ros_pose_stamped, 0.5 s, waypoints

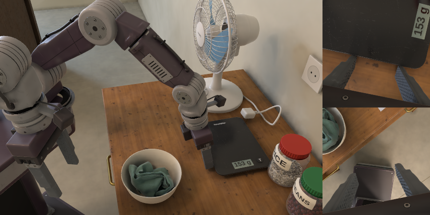R 360 -28 213, 13 5 -99, 35 -94 0, 71. L 522 331 23, 16 17 -97, 71 -71 0, 74. Camera 729 -243 711, -40 65 -65, 85 53 0
right_pose: {position: {x: 0.3595, y: -0.0279, z: 0.2130}, orientation: {x: -0.982, y: -0.175, z: -0.070, w: 0.014}}
right_gripper: {position: 0.0706}
left_pose: {position: {x: 0.5222, y: 0.3307, z: 0.0229}, orientation: {x: -0.917, y: -0.381, z: -0.109, w: 0.048}}
left_gripper: {position: 0.0743}

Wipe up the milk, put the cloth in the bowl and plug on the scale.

right_pose: {position: {x: 0.3602, y: -0.0273, z: 0.2128}, orientation: {x: -0.982, y: -0.175, z: -0.070, w: 0.014}}
left_pose: {position: {x: 0.5236, y: 0.3357, z: 0.0400}, orientation: {x: -0.916, y: -0.380, z: -0.118, w: 0.053}}
